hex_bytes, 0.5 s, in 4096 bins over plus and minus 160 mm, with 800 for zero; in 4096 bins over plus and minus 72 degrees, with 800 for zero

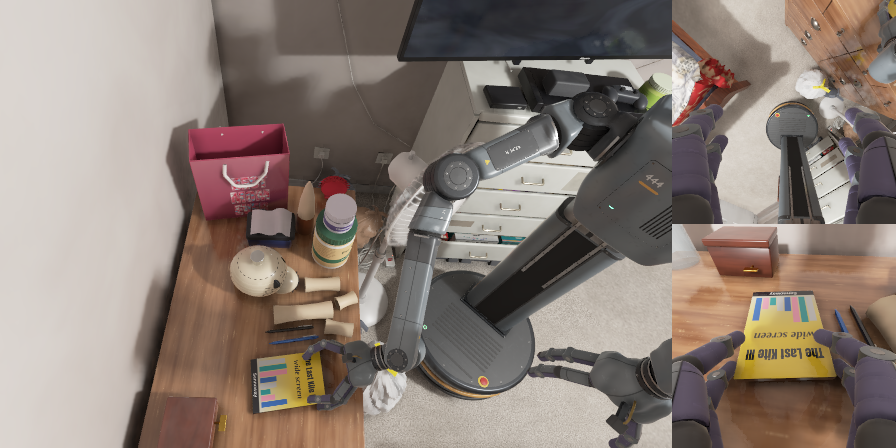R 81 1103 221, -81 57 -13, -15 0 99, 87, tips 22 -59 177, 22 48 176, -22 75 176, -22 -74 176. L 565 753 123, 0 100 0, -71 0 70, 151, tips 22 88 176, 22 -88 176, -22 -88 176, -22 88 176. Camera 1996, 10 84 53, 99 -12 0

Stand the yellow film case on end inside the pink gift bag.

8E87FB77B8008008006E3800800800800800800800800800800800800800800800800800800000800800800800800800800800800800800800
